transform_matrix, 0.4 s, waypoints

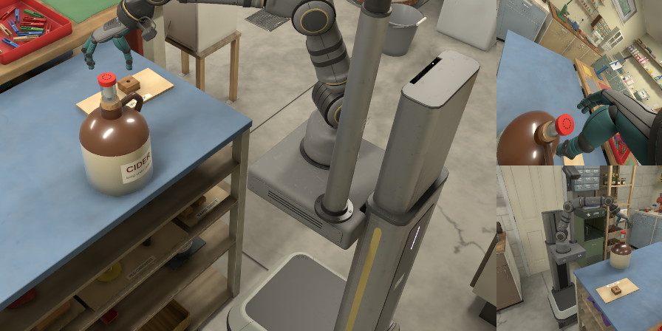R 425 363 331, 3 0 -100, 77 64 2, 66, tips 13 0 104, 17 78 105, 4 79 105. Base. Camera -471 1034 1099, 43 -57 -70, -77 -64 5
matrix: -0.641 0.767 0.030 0.425 0.767 0.641 0.000 0.363 -0.020 0.023 -1.000 0.331; gripper: 0.066; thumb: 0.013 0.000 0.104; index: 0.017 0.078 0.105; middle: 0.004 0.079 0.105
base: 0.000 0.000 0.000

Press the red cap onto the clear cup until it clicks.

matrix: -0.641 0.767 0.029 0.390 0.767 0.641 -0.002 0.334 -0.020 0.021 -1.000 0.351; index: 0.017 0.079 0.105
